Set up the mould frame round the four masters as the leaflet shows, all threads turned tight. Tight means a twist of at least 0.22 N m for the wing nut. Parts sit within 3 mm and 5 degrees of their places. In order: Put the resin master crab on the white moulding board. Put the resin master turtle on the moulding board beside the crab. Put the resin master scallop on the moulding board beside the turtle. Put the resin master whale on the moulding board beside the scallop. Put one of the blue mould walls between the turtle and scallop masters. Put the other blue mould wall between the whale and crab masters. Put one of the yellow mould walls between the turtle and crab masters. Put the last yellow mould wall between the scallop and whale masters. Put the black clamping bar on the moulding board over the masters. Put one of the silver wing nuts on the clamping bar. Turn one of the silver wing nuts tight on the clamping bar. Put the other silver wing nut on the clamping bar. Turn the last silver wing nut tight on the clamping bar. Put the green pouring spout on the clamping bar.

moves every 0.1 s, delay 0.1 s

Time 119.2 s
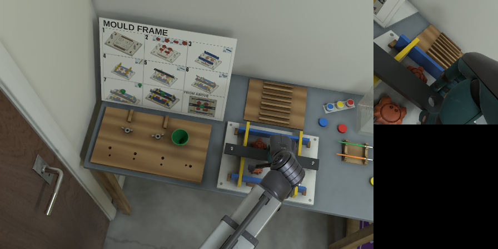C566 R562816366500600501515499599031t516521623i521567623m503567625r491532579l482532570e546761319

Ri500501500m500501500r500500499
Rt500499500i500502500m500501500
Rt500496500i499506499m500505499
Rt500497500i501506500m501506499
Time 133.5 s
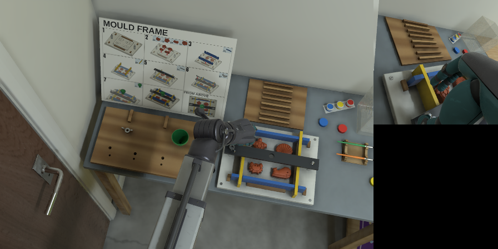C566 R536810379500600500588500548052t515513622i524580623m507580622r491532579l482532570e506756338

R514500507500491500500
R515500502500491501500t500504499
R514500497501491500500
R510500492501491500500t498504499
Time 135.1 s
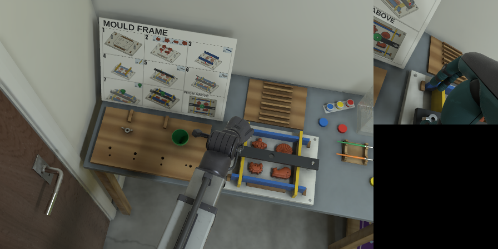C566 R532811379501600500550500587054t511511622i524580623m507580622r491532579l482532570e512756330

R507500516500491501500t506503500
R511500511500491501500t503505499
R514500506500491500500t500505499
R514500500501491500500t498505499
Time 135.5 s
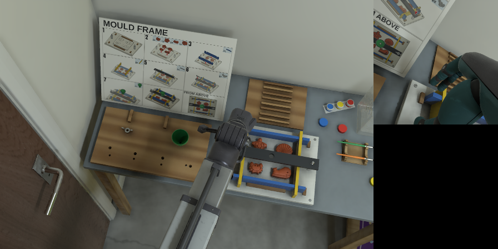C566 R534811385500600499538501593053t520512622i524580623m507580622r491532579l482532570e517756335

R513500494501491500500t496504499
R509500489500491500500t495504499
R504501486500492500500t494502500
R499501484500491500500t494500500
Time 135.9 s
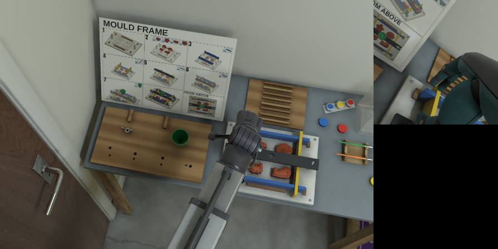C566 R538810382500600500525500597047t519518621i524580623m507580622r491532579l482532570e524757333

R494501484500491500500t495497501
R490501486500491500500t496495501
R486501490500491500500t498493501
R482501496500491501500t500493501
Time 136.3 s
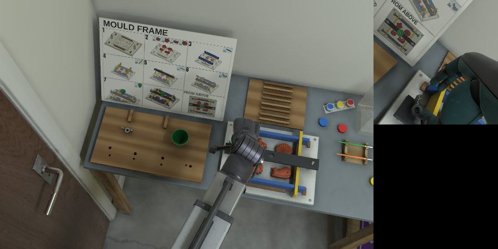C566 R535811376501600500511500599045t512520621i524580623m507580622r491532579l482532570e524756327

R481501502499491501500t502493500
R484501508499491500500t504495500
R487500512500492500500t506498500
R491500515500492501500t507501500
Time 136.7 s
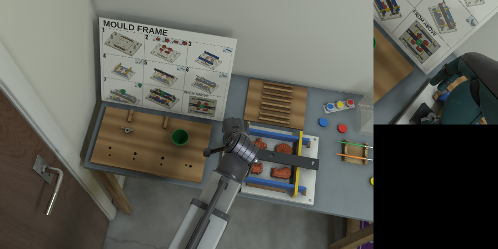C566 R528811377501600500497500600054t510511622i524580623m507580622r491532579l482532570e522757327

R496500517500491501500t507503500
R502500517500491500500t504505499
R507501514500492500500t502506499
R511500508501492500500t499506499
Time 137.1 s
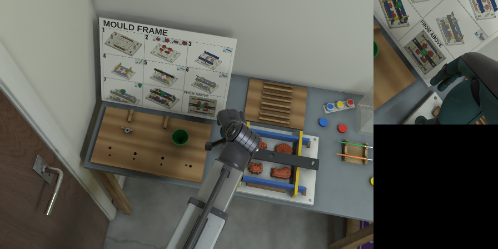C566 R526811384501600499484501599052t519513622i524580623m507580622r491532579l482532570e523757334

R513500503501491500500t497505499
R514500497500491501500
R513501492500491500500t495502499
R509501487500491500500t494500500
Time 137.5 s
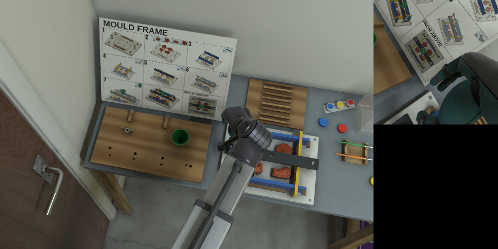C566 R531811384500600500471500596045t520520620i524580623m507580622r491532579l482532570e531757337

R505501484500491500500t494498500
R500501483500491500500t495496501
R495501483499491500500t497494501
R490501485499491500500t499493501
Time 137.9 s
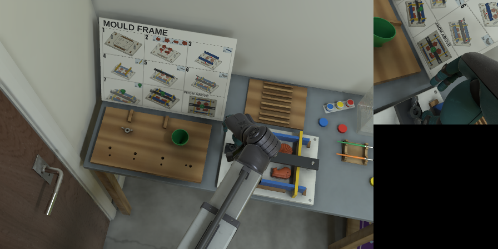C566 R532811378501600500458500591043t513522620i524580623m507580622r491532579l482532570e535757333

R485500489500491501500t501493501
R482500496500491501500t503494501
R482501501499491500500t506496501
R484501507500492500500t508499500
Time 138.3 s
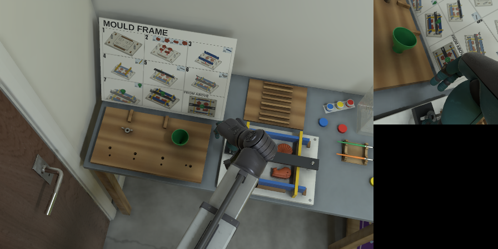C566 R526811374500600500446500584052t509513621i524580623m507580622r491532579l482532570e532757331

R486500511500492501500t507502500
R491500514500491501500t505504499
R497500516500491500500t502505499
R503500514500491500500t500505499
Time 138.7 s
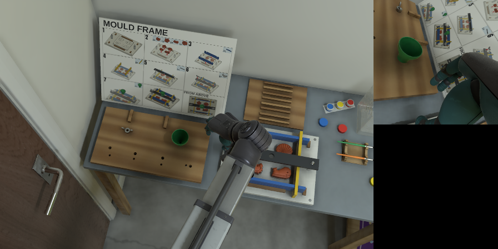C566 R521811378500600500435500576052t519513621i524580623m507580622r491532579l482532570e530757337

R508500511500491500500t497503499
R512501506500492500500t496502499
R515501501500492500500t495501500
R515501496500491500500t495501500
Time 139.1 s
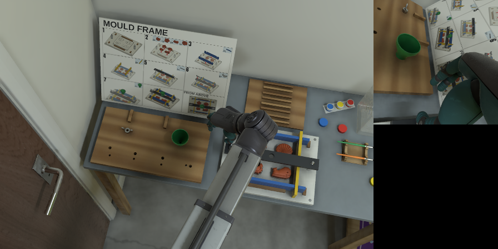C566 R524811382500600500426500567047t520518620i524580623m507580622r491532579l482532570e535757344

R514501491500491500500t494499500
R511501486500491500500
R507501483499491500500t496496501
R501501482499491500500t498494501
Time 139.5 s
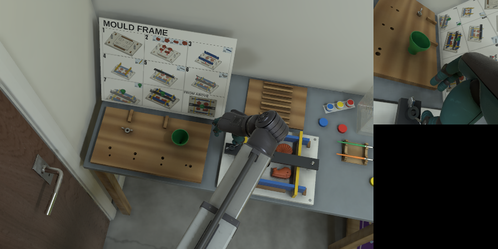C566 R529811378501600500417500556043t513522619i524580623m507580622r491532579l482532570e541757344

R495501483500491500500t501494501
R490501485500491500500t503494501
R488501489499492501500t506495501
R495501495499495501500t508498501
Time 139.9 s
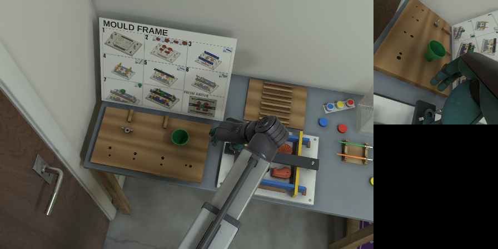C566 R526811371501600500410500544050t509515620i524580623m507580622r491532579l482532570e540757341

R506500501t508501500
R514499502
R517499501t501501500
R512499500t498500501
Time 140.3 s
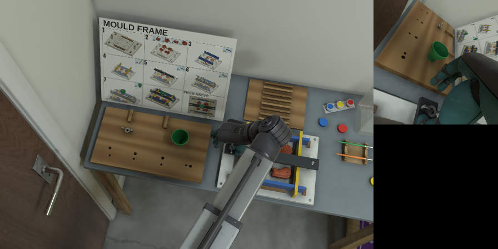C566 R529811370500600500409500541050t517515621i524580623m507580622r491532579l482532570e542758342

hold
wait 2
Rt500501500i500498500m500499500
R501501501t500504500i500495500m500495500
Rt500508500i500492500m500492500
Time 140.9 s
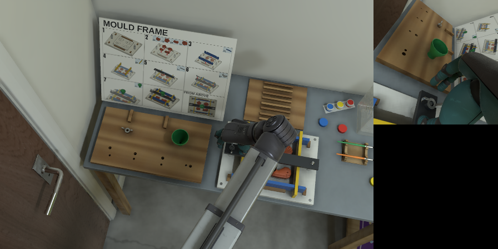C566 R531811370500600500409500541050t515515622i524580623m507580622r491532579l482532570e545757342

Rt499510500i500490500m500490500
R500501500t500509500i500489500m500489500
Rt500506500i500494500m500491500
Rt500507500i500494500m500496500
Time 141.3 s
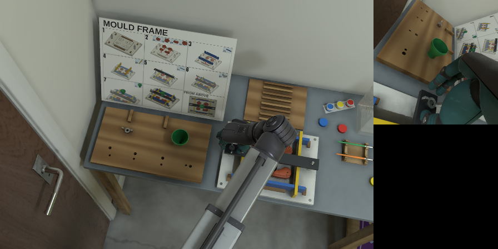C566 R531811370500600500409500541030t515524622i524569623m507569623r491532579l482532570e545758342

R500500501500504500500t500503500m500497500
R500501501500523500500t500504500
R499501502500543499500t500502499i500498500m500499500
R499500501500552499500t501509498i499495499m499496499r501499497l501500499
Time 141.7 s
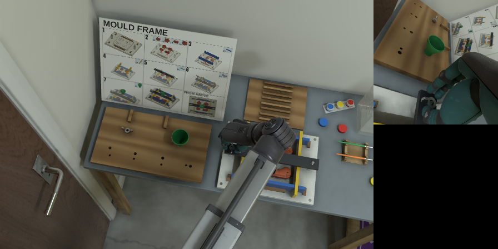C566 R531812371500600499416500555019t515530622i524563623m507563623r491532579l482532570e543758338

R500499501501554500500t500502500i500499500m499500500r500499499l500500501
R500499502501554500500t501503499i500498499m500498499r500499499l501500500
R500500503500554499500t501506498i500497499m500495498r500499496l501500497
R500500502501551499500t501506498m500495498l502499496
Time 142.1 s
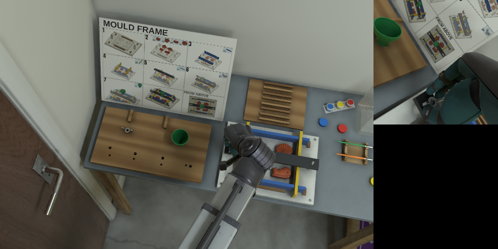C566 R531812371499600499481501598015t515532622i524561622m506564623r491531578l482532570e528757324

R500500502501548499500t501508498i499497500m499494498r500499496
R500500502500548499500t502509497i499498500r500499496l501499496
R501500502500549499500t503508498m499493498r500499496l501499496
R502500502500551499500t504506498m500494498r500499496
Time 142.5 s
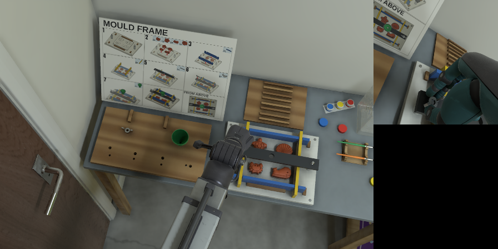C566 R531812372499600499553502585012t513533621i523557622m506564623r491530574l483531565e511757324

R502500502500553499500t505504499i500501500m500494498r500499496l501500497
R503500501499554499500t507503499i501502500m499495498r500499496
R503500500499554499500t506505500i501504501m498495499r500500497l500501500
R503500499499555499500t507504500r500501499l500501503
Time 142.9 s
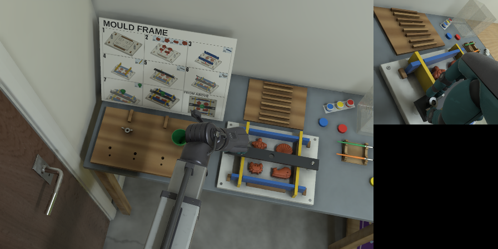C566 R532812372499600501597501522016t508531621i523557622m509566624r492529570l483530561e500757338

R502500498498555500500i500503501r500501501l500501504
R501500497498543500500t511503500m497494498r500501503l500501505
R500500496498522500500r500500503l500501505
R499500496i500501500r500500503
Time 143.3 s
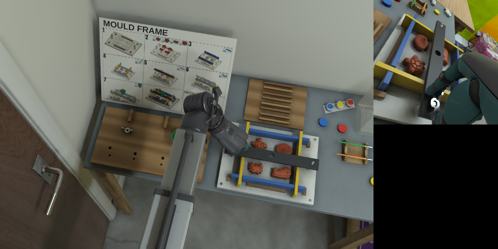C566 R533812373501600501587500451018t500531621i523561623m510567624r492530571l483531563e501758359

Rm495495498l500500503
Rt515503501r500501501l500500503
R498500496500489502500r500501501
R498500497500466502500
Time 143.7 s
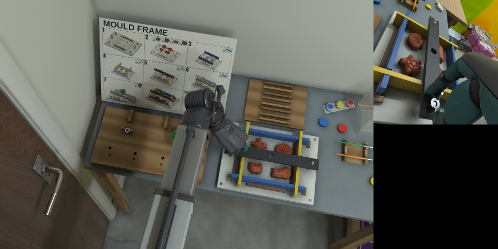C566 R533812373501600500585499447019t500531620i523561623m511567624r492530575l482531567e502758360

R498493497499460501500
R498482498500471500500t510504500
R499480499500485500500t507506499i500499500m499494498
R500489499500494500500t504506499r500499498l501500499
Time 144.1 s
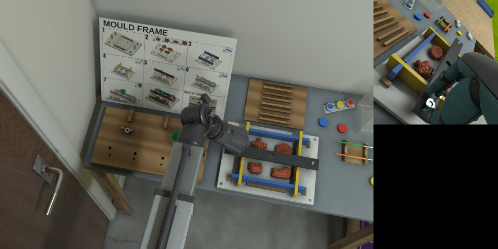C566 R532808372500600500600500493019t511530622i523562623m507567624r492531576l482531568e499755347

Rt501499500i500501500m500499500r499500502l500501502
Rt500498501m500501501
hold
hold
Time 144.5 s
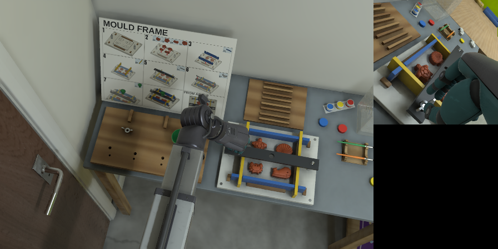C566 R532806372500600500600500498013t515534622i523562623m506562622r491531577l482532569e499752345

R493500503500496500500t500498500i500502500m500501500l500500501
R483500505500491500500t500495500i500505500m500505500
R469500508500485500500t500492500i501509500m500507500
R458500510500480500500t500494500
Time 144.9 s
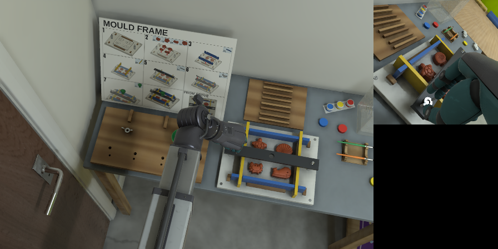C566 R528806373500600500600500505018t515531622i523564623m507564623r491531578l481532570e496752344

R451500511500477500500i500503500
R449501512500475501500
R448501513501474501500
R448500513501474501500
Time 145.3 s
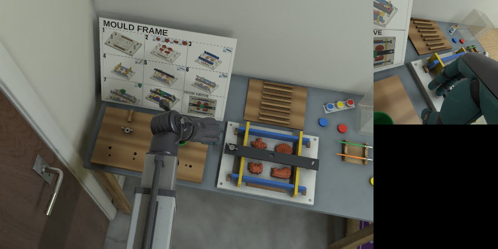C566 R508806378501600499593500538030t515525622i524570623m507570623r491531578l481532570e481752339

R448500512500475501500
R448500512500475501500
R448500513500474501500
R448501513500474501500
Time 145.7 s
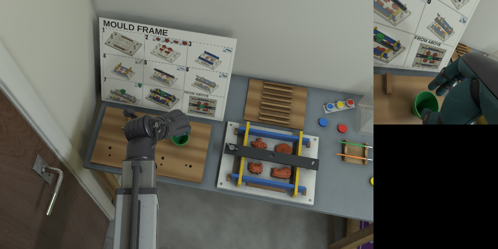C566 R484806383501600500571499570030t515525622i524570623m507570623r491531578l481532570e468752336

R450505513500475501500
R452511512500476502500
R458519511500479502500
R463525509501482501500
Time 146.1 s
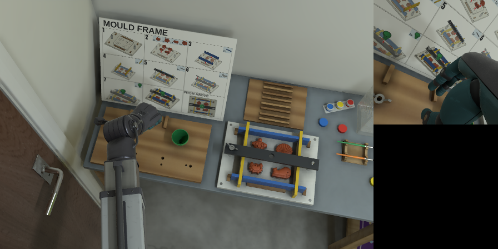C566 R462808388501600499540500591030t515525622i524570623m507570623r491531578l481532570e457754337

R473522507501486501500
R483515505500491501500
R493507503500496501500
R499502501
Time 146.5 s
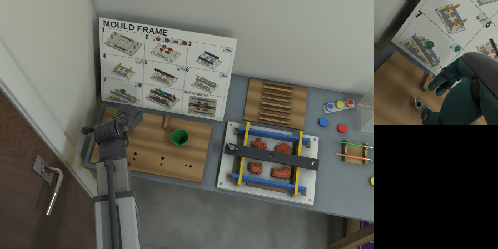C566 R449817391501600500520500598030t515525622i524570623m507570623r491531578l481532570e451761339

hold
R501500500500500501500
hold
hold
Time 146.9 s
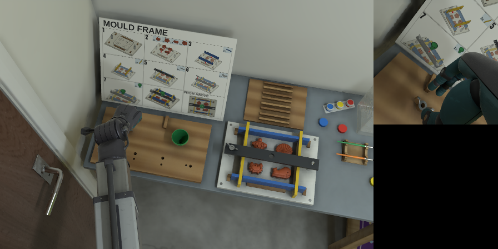C566 R448817391500600500519500598030t515525622i524570623m507570623r491531578l481532570e451762339

hold
hold
R502500500
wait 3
R502505501t500505500i500493500m500496500
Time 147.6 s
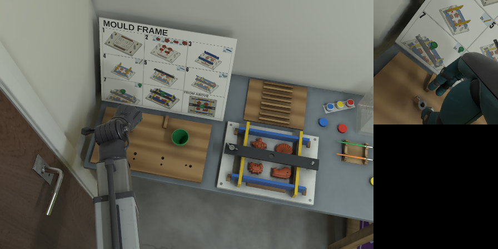C566 R449817391500600500519500598030t515525622i524570623m507570623r491531578l481532570e452762339

R502510500t500506500i500492499m500494500
R502514500t500506500i500492499
R501516501t500505500i500494499m500494500
R501514501500499500500t500504500i500497500m500494500
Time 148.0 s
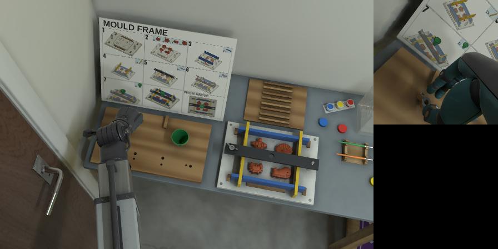C566 R449822391500600500519500598017t515531622i524562623m506564623r491531578l481532570e452765339

R501510500t500504500i500498500m500494500
Rt500499500i500502501m500494500
Rt500499500m500496500
Rt501506498i499496499m500497498r500500499l501500500
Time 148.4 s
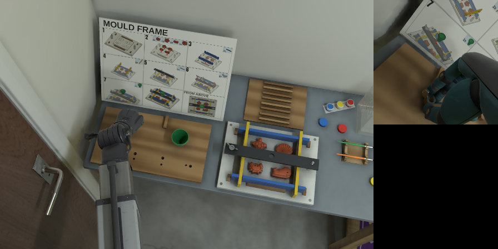C566 R449825391500600500518500598012t515533622i524561623m507558624r491531578l481532570e452768339

Rt501514495i499492498m499494497r501499496l502500497
Rt502520492i499490497m499492495l502499496
R501503501t502518493i499492498m499493497r500499496
Rr500499496l501499496
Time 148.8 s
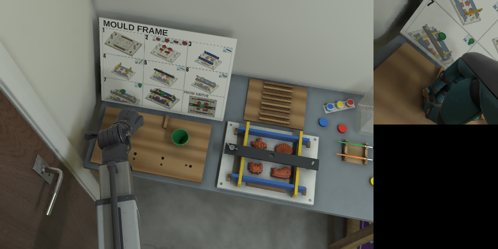C566 R449825391500600500518500598008t515535621i524559622m506556622r492530575l483531567e452768339

R501500501t502516494i498492498r500499496l501499496
R501496501m500494497r500499496l501500496
R502488501r500499496l501500496
R504479500i498491498r500499496l501500497
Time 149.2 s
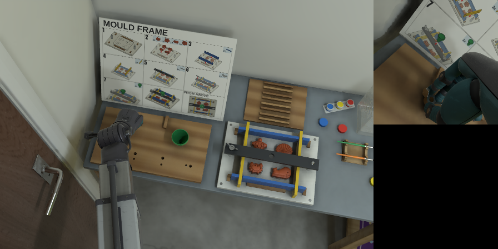C566 R449824391500600500518500598008t515535621i524559622m506556622r492529571l483530562e452768339

R512471497500497500500
R521468495500493500500r500499496l500500498
R533468493500490500500
R543472492500487500500
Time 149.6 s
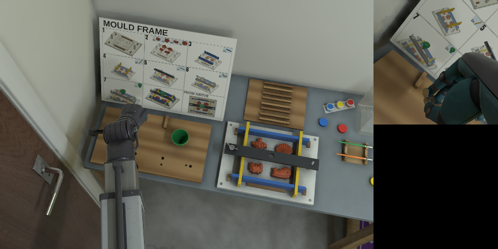C566 R456811389500600500511500599008t515535621i523559622m506556622r492528567l483530559e457758337

R550482490500485500500r500500497l500501499
R553491489500484500500
R555497488499484500500
R557500488499483500500
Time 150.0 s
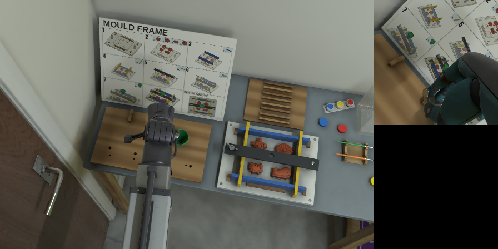C566 R477804385500600500489500599008t515535621i523559622m506556622r492528565l483531557e479751333

R557501489500483500500m500495498r500501498
R558501488500483499500
R558501488500483499500
R556501488500483500500
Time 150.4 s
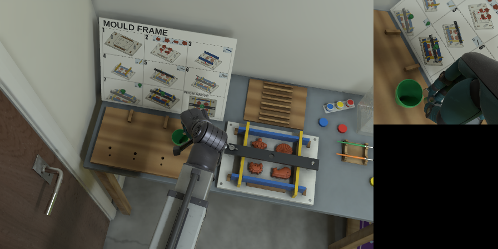C566 R502804379500600500463500593008t514535621i523559622m506556622r492529564l483531557e505751331

R556501488499483500500
R557501489499483499500
R557501489499482499500
R557501488499482500500
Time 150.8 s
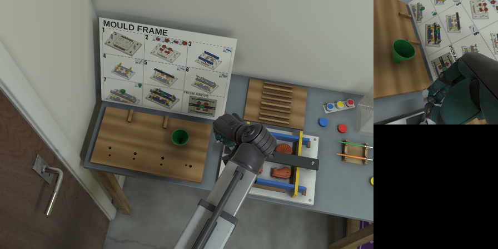C566 R527805374500600500440500580008t514535621i523559622m506557622r492529564l483531557e531752332

R557501488499483500500
R556501488499483499500
R556501489499483499500
R556501489499483499500
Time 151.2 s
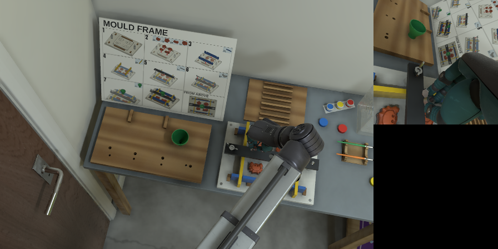C566 R552805368500600501421499562008t514535621i523559622m506557622r492529564l483531557e558752334

R556502488499483499500
R557502488499483499500
R555502489499483499500
R552502490499484499500
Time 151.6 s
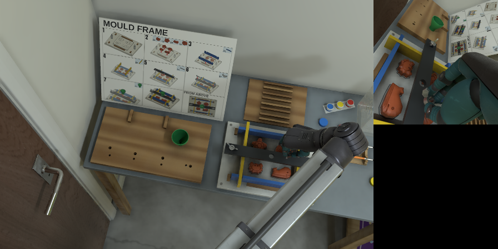C566 R577805363500600501408499539008t514535621i523559622m506557622r492529564l483531557e583753337

R541505492499488499500
R530509494498491499500
R515510498
R505508500499498499500t502511496i499494498m499497498l501500500
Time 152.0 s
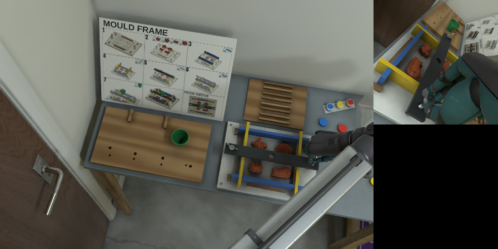C566 R594808359500600500403500523008t514535621i523559622m506557622r492529564l483531557e602755340

R500505501
hold
Rt502511497
hold
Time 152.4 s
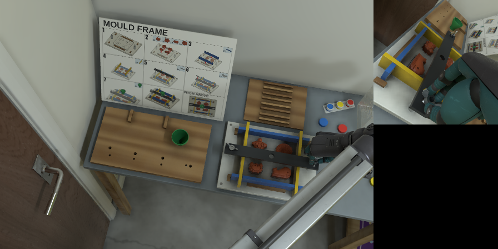C566 R594810360500600500402501522008t514535621i523559622m506557622r492529564l483531556e603756341

hold
Rt502512496i499493498
R499500500t502513495
R498500501m500496499
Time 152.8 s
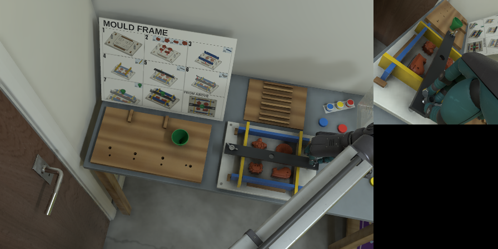C566 R594810360501600500402501522008t514535622i524559622m506557622r492529564l483531556e603756341

Ri498492498
Ri498491497m500495498
hold
hold
